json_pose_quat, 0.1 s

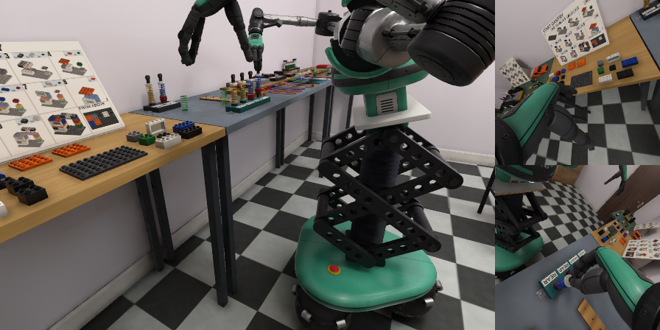R 468 -235 949, -1 0 -100, -17 99 0, 3, tips 15 38 125, 23 57 125, 6 56 126, -10 43 56, -22 42 51. L 362 432 1021, -1 -1 -100, -98 -19 1, 96, tips 15 12 123, 21 -106 124, 4 -106 125, -13 -107 122, -28 -104 102. Base. Camera 139 951 1042, 29 -87 -41, -95 -30 -3
{"right": {"position": [0.468, -0.235, 0.949], "rotation": [0.006, 0.086, -0.996, 0.002], "gripper": 0.003, "thumb": [0.015, 0.038, 0.125], "index": [0.023, 0.057, 0.125], "middle": [0.006, 0.056, 0.126], "ring": [-0.010, 0.043, 0.056], "little": [-0.022, 0.042, 0.051]}, "left": {"position": [0.362, 0.432, 1.021], "rotation": [0.007, 0.773, -0.635, -0.002], "gripper": 0.096, "thumb": [0.015, 0.012, 0.123], "index": [0.021, -0.106, 0.124], "middle": [0.004, -0.106, 0.125], "ring": [-0.013, -0.107, 0.122], "little": [-0.028, -0.104, 0.102]}, "base": [0.000, 0.000, 0.000]}

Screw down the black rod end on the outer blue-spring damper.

{"right": {"position": [0.470, -0.235, 0.963], "gripper": 0.000, "thumb": [0.015, 0.042, 0.124], "index": [0.023, 0.055, 0.124], "middle": [0.006, 0.054, 0.125], "ring": [-0.011, 0.043, 0.055], "little": [-0.021, 0.041, 0.051]}}
